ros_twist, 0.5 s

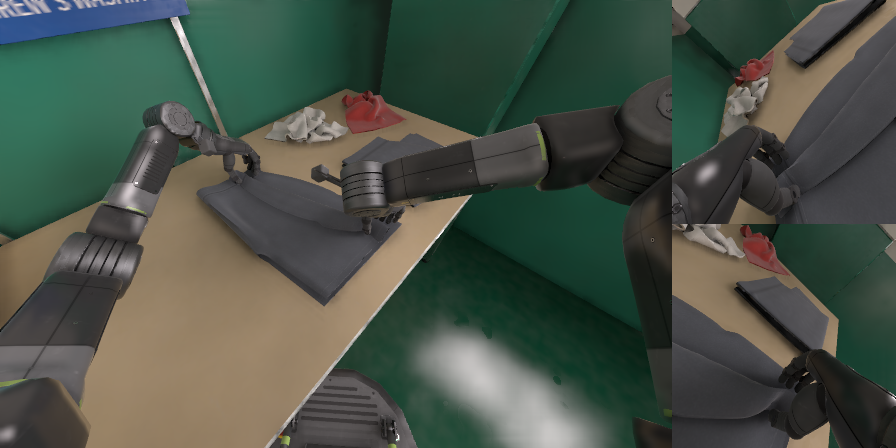R 507 -64 26, 0 0 -100, 85 -53 0, 38, tips 15 20 124, 21 73 126, 4 73 125, -13 73 121, -27 74 110. L 668 299 27, 0 0 -100, -77 64 0, 39, tips 15 -20 124, 21 -73 125, 4 -73 125, -13 -72 122, -27 -74 109. Base. Head 3 42. Camera 161 6 454, 62 4 -78, 5 -100 -1

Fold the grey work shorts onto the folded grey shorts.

right_twist: {linear: {x: 0.011, y: -0.009, z: 0.000}, angular: {x: 0.00, y: 0.00, z: 0.00}}
right_gripper: {position: 0.036}
right_thumb: {thumb_x: 0.000, thumb_y: 0.003, thumb_z: 0.000}
right_index: {index_x: 0.000, index_y: -0.003, index_z: 0.000}
right_middle: {middle_x: 0.000, middle_y: -0.002, middle_z: 0.000}
right_ring: {ring_x: 0.000, ring_y: 0.000, ring_z: 0.000}
right_little: {little_x: 0.000, little_y: 0.000, little_z: 0.000}
left_twist: {linear: {x: 0.009, y: -0.008, z: 0.000}, angular: {x: 0.00, y: 0.00, z: 0.00}}
left_gripper: {position: 0.037}
left_thumb: {thumb_x: 0.000, thumb_y: -0.005, thumb_z: 0.000}
left_index: {index_x: 0.000, index_y: 0.000, index_z: 0.000}
left_middle: {middle_x: 0.000, middle_y: 0.000, middle_z: 0.000}
left_ring: {ring_x: 0.000, ring_y: 0.000, ring_z: 0.000}
left_little: {little_x: 0.000, little_y: 0.000, little_z: 0.000}
cmd_vel: {linear: {x: 0.000, y: 0.000}, angular: {z: 0.000}}
head: {pan: 0.00, tilt: 0.00}
